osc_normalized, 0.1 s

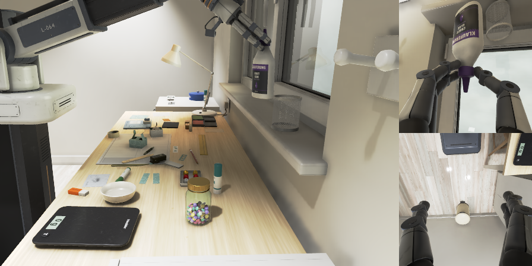R 483 37 1157, 0 0 -100, 0 100 0, 126, tips 0 -75 146, 12 74 147, -12 74 147. L 241 889 1201, 20 74 -64, -97 26 0, 21, tips 0 22 145, 12 -15 147, -12 -17 147. Camera 1076 679 1191, -96 6 -27, 6 100 2

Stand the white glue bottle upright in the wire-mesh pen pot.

[0.000, 0.000, 0.000, 0.000, 0.000, 0.000, -1.00, 0.000, 0.000, 0.000, 0.000, 0.000, 0.000, 0.000, 0.000, 0.000, -0.037, 0.041, 0.003, -0.017, -0.001, 0.014, 0.91, 0.000, 0.000, 0.000, 0.000, 0.000, 0.000, 0.000, 0.000, 0.000]
